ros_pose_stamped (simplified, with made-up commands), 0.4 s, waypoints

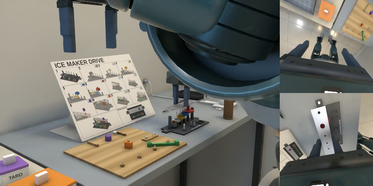R 416 -541 945, 0 1 -100, -98 18 0, 35. L 346 65 1199, 0 0 -100, 0 -100 0, 110. Base. Camera -16 507 1226, 50 -84 -21, -86 -51 -1
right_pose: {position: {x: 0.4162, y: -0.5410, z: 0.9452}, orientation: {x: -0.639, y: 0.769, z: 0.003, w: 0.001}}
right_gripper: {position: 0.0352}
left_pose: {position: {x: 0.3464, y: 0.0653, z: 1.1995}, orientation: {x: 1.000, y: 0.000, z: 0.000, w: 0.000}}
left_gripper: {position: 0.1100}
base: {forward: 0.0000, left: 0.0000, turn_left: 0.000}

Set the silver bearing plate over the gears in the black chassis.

right_pose: {position: {x: 0.4141, y: -0.5477, z: 0.9410}, orientation: {x: -0.643, y: 0.766, z: 0.003, w: 0.001}}
right_gripper: {position: 0.0000}
left_pose: {position: {x: 0.3464, y: 0.0654, z: 1.1995}, orientation: {x: 1.000, y: 0.000, z: 0.000, w: 0.000}}
base: {forward: 0.0001, left: 0.0000, turn_left: 0.000}
